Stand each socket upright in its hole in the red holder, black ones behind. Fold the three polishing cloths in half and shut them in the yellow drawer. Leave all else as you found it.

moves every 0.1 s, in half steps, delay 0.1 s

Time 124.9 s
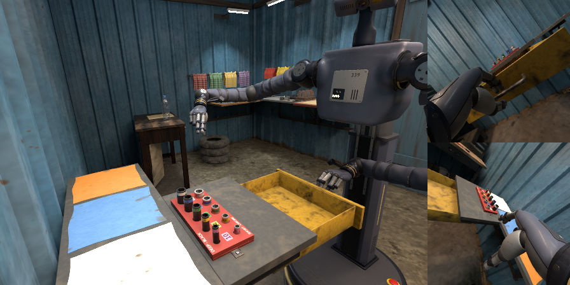C517 R484563503497594466492466406096t515488623i524605624m506606625r490540567l478538563e553531579 L601618452439571465562571535023t515472624i524434625m506434625r490460566l479461559e677585405

R499500498t500512501i500487500m500488500 L513482506
R501500496t500512500i500489500m500488500 L516474509
R502500493500502500500t500513500i500488500m500488500 L515464506
R504500488t500513500i500494500m500488500 L508452499
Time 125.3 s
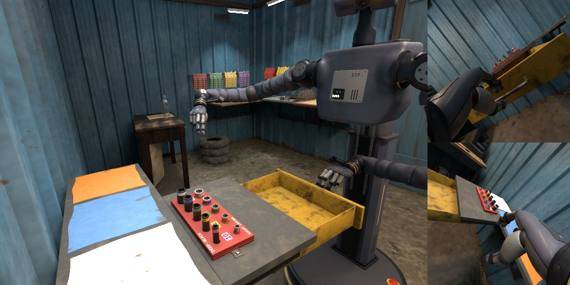C517 R484563503497594466492466406074t515501624i524589625m506593625r490540566l479539560e553531579 L604615453439571465562570535022t515472624i523434625m506434625r490460566l479461559e678585405

R506500479502504499500t500505500i500495500m500495500 L501442491t500509500i500492500m500492500e516496492
R507500470503506497500t500504500i500498500m500495500 L497438484t500514500i500486500m500486500
R509502459503510497500t500503500i500497500m500498500 L481446468i500488500
R513504445505512496500t501515498i499492499m500493498r500501498l500501498 L459466448500502500500
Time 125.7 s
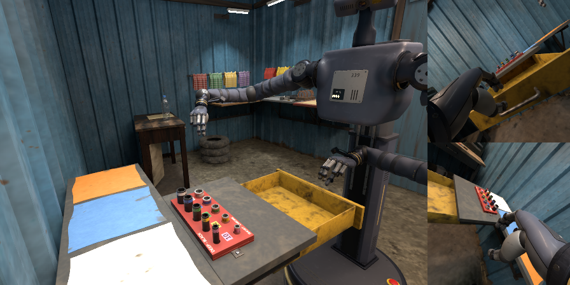C517 R484563499497594467489467406054t515512624i524581625m506582625r490540566l479539559e552531579 L604603452439571465562570535036t515479624i524427626m506428625r490460566l479461559e681584403

R516504434505516496500t500504500i500497500m500498500r500501500l500501500 L444482433501504497500
R517502427507518496500t500498500i500501500r500500501 L437488424501504497500e471480434
R519502424507518496500m500502501l500500501 L434490423501504497500e469478432
R519504424505518496500 L433490421501504497500e472476436
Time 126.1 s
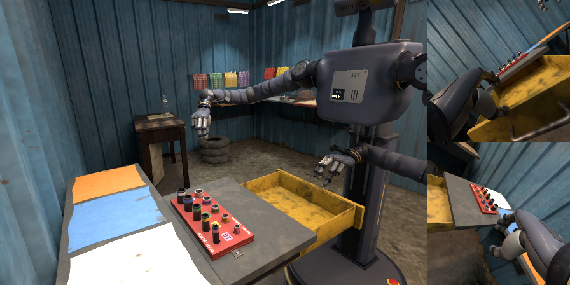C517 R488565486497596472478472407043t515519624i524576625m506578625r490541565l479540559e550533575 L594598439440572467564569534050t515486624i524421626m506420625r490460566l479461559e677581392

R519506426505518496500 L435488421504504494500e475472437
R519504424507518496500 L436482422506504492500e475466437
R518502422507518496500 L438474422508504487500e473462437
R520504422507520496500 L439468419510506480500e470458436
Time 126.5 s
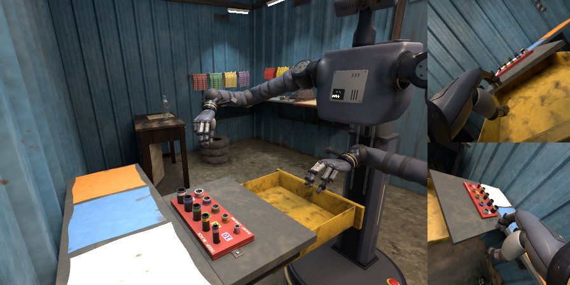C517 R492566470496597477465477409049t515515624i524579625m506579625r490540566l478539559e545536568 L580596423442576470568565534050t515486624i524421626m506420625r490460566l479461559e672575379

R520504422507520496500 L440462421513506477500e466452436
R519504420507520496500 L440460423515506476500e462446437
R519504420507518496500 L440460423515506476500e461442439
R520506422506518494500 L440462421514506474500e461440446
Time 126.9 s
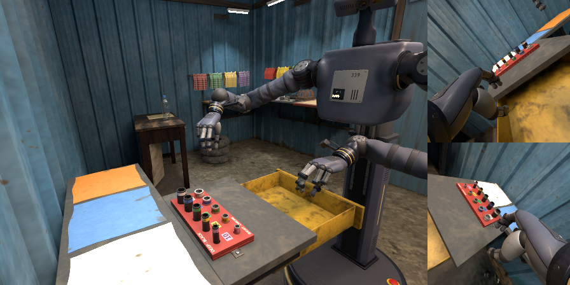C517 R496566453497598483451483414049t515514624i524579625m506579625r490540566l478539559e539542554 L567589406454586480578551536050t515486624i524421625m506420625r490460566l479461559e664565365

R518504422507520496500 L440464421513506475500e459438453
R519504420507520496500 L437464424513504475500e454440458
R521504417507518496500 L433464427513504475500
R521506417507518496500 L430464431513504477500
